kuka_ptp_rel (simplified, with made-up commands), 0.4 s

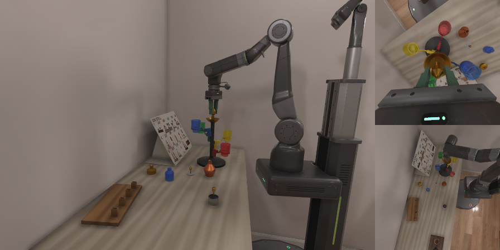R joints 23 17 91 0 73 10, 405 -221 305, 0 0 -100, 55 83 0, 37. Torso joints 438. Base. Camera 447 1009 450, 8 -98 -18, -100 -9 2

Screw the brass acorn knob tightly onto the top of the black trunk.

PTP_REL {A1 0.13, A2 -0.21, A3 0.15, A4 0.13, A5 -0.26, A6 -51.01}
